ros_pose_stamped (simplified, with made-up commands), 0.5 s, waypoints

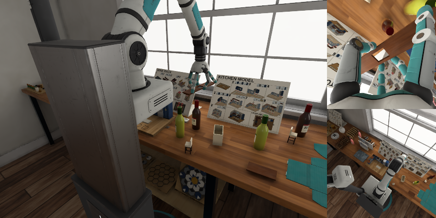R 589 -8 259, 0 -1 -100, 22 98 -1, 52, tips 0 -33 147, 102 -33 138, 20 28 147, -20 28 147, -107 -35 134. Base. Camera -320 -431 614, 71 55 -45, 59 -81 -6
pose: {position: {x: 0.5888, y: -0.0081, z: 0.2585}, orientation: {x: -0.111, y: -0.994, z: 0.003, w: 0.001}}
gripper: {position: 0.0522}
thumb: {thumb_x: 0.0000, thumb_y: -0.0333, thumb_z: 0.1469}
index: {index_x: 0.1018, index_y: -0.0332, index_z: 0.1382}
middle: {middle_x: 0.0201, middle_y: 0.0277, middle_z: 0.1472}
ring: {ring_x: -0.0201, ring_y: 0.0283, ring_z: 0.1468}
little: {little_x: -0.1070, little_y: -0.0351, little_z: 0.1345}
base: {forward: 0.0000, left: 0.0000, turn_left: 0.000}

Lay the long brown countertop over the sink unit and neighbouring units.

pose: {position: {x: 0.5709, y: 0.1350, z: 0.2606}, orientation: {x: 0.238, y: -0.971, z: -0.001, w: 0.003}}
gripper: {position: 0.0373}
thumb: {thumb_x: 0.0000, thumb_y: -0.0288, thumb_z: 0.1454}
index: {index_x: 0.1023, index_y: -0.0331, index_z: 0.1378}
middle: {middle_x: 0.0196, middle_y: 0.0227, middle_z: 0.1460}
ring: {ring_x: -0.0192, ring_y: 0.0254, ring_z: 0.1454}
little: {little_x: -0.1074, little_y: -0.0352, little_z: 0.1343}
base: {forward: -0.0001, left: -0.0001, turn_left: 0.000}
